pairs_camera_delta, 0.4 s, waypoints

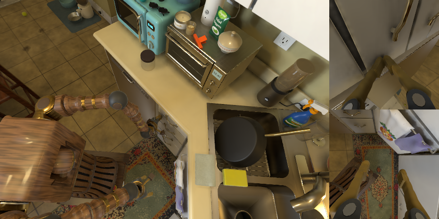R -94 397 886, 23 30 93, 43 82 -37, 72. L -35 58 1216, 37 -40 84, -30 80 51, 0. Camera 1803, 5 -43 -90

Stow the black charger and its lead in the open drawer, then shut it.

R: position x=+0 y=+0 z=+0 | L: position x=-17 y=+12 z=-9 grip=+24
